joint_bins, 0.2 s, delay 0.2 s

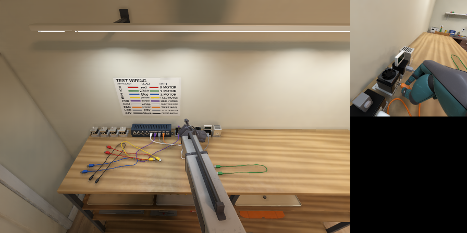R joints 10 75 131 -47 -59 125, 712 -240 893, 49 -13 -86, -26 -97 -1, 0, tips 17 37 122, 16 60 122, 7 33 70, -8 29 64, -17 31 56. Torso joints 714. Base. Camera 36 145 1704, 74 -23 -64, -30 -95 0

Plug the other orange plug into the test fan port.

128 128 130 128 128 128 0 128 128 128 128 128 128 128 128 128 128 128 128 128 128 128 128 128 128 128
